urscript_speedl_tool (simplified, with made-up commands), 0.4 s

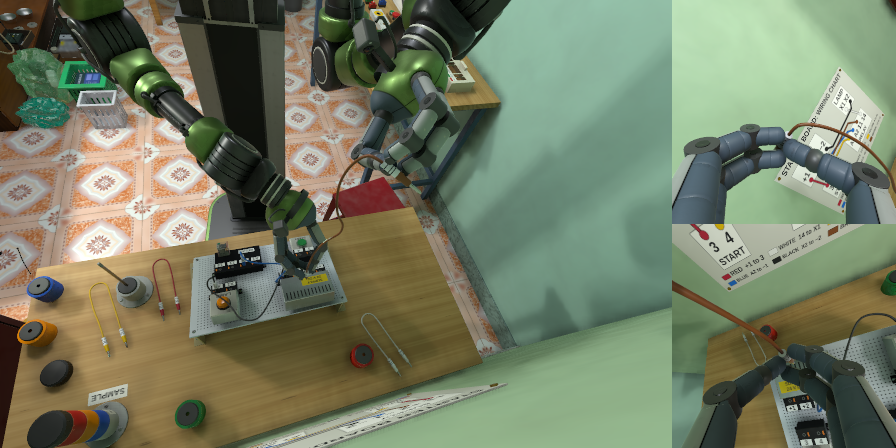R 19 565 233, 32 73 -61, -94 30 -14, 0, tips 0 -7 144, 12 12 148, -12 3 144. L 85 223 196, -21 10 -97, -52 83 20, 0, tips 0 8 130, 12 -8 131, -12 -5 130. Base. Camera 801, 12 86 51, 99 -13 0

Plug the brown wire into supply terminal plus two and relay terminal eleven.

right: speedl(in_tool([-0.002, -0.001, 0.002, 0.00, 0.00, 0.00]), a=5)
right: rq_move(225)
right: set_thumb([0.000, -0.024, 0.003])
right: set_index([0.000, 0.014, -0.001])
right: set_middle([0.000, 0.023, 0.006])
left: speedl(in_tool([0.000, 0.000, 0.000, 0.00, 0.00, 0.00]), a=5)
left: rq_move(255)
left: set_thumb([0.000, 0.000, 0.000])
left: set_index([0.000, 0.000, 0.000])
left: set_middle([0.000, 0.000, 0.000])
set_base([0.000, 0.000, 0.000])
